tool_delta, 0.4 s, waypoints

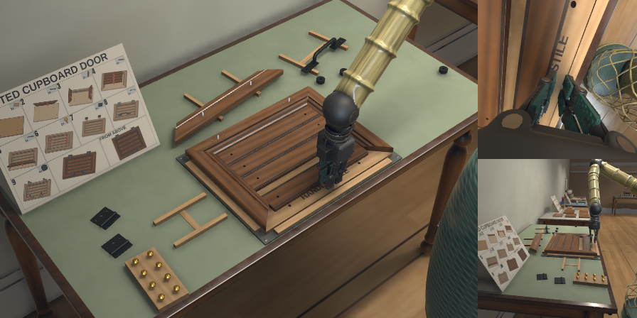R 247 1310 1258, -1 100 0, 63 0 -78, 15. Base. Camera 1361, 1 70 71, 100 -1 0

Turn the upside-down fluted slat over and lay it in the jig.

R500497518500500500485 B500500500
